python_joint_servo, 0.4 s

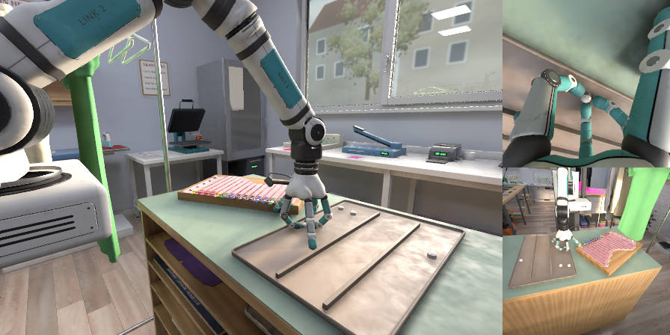R joints 11 43 98 0 39 14, 602 -110 4, -1 0 -100, 91 -42 0, 20, tips 0 -18 133, 114 -36 129, 11 15 132, -11 14 133, -112 -37 130. Torso joints 706. Base. Camera 108 -492 299, 62 75 -21, 77 -64 -2
arm.servo_j([0.199, 0.747, 1.713, -0.005, 0.686, 0.238])
arm.gripper.move(0.020)
arm.move_thumb(0.000, -0.018, 0.133)
arm.move_index(0.114, -0.036, 0.129)
arm.move_middle(0.011, 0.015, 0.132)
arm.move_ring(-0.011, 0.014, 0.133)
arm.move_little(-0.112, -0.037, 0.130)
torso.move(0.706)
base.move(0.000, 0.000, 0.000)

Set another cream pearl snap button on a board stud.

arm.servo_j([0.200, 0.749, 1.712, 0.004, 0.680, 0.254])
arm.gripper.move(0.010)
arm.move_thumb(0.000, -0.015, 0.132)
arm.move_index(0.113, -0.036, 0.129)
arm.move_middle(0.006, 0.009, 0.132)
arm.move_ring(-0.009, 0.012, 0.133)
arm.move_little(-0.113, -0.037, 0.129)
